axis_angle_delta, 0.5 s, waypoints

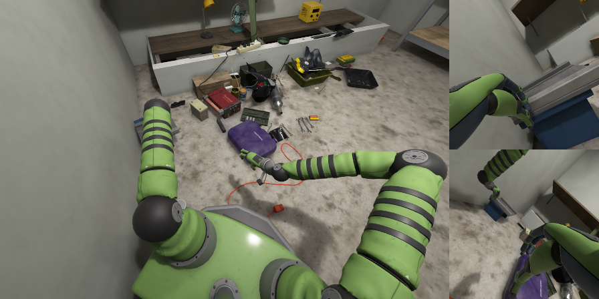R 519 109 321, 31 23 -92, 32 89 33, 70, tips 15 -2 145, 23 83 144, 6 83 144. L 452 783 187, 27 47 -84, -41 -73 -54, 12, tips 15 -27 147, 23 -55 144, 6 -52 142. Camera 38 32 1129, 52 24 -82, 42 -91 0

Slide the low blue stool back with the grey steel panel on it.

right position: 0.0 0.0 0.0; gripper: 7.0; thumb: 0.0 0.0 -0.1; index: 0.0 0.0 0.0; middle: 0.0 0.0 0.0
left position: 1.7 2.2 -0.1; rotation: -0.09 -0.75 -0.66 0.2; gripper: 1.6; thumb: 0.0 0.0 0.0; index: 0.0 0.0 0.1; middle: 0.1 -0.9 0.4
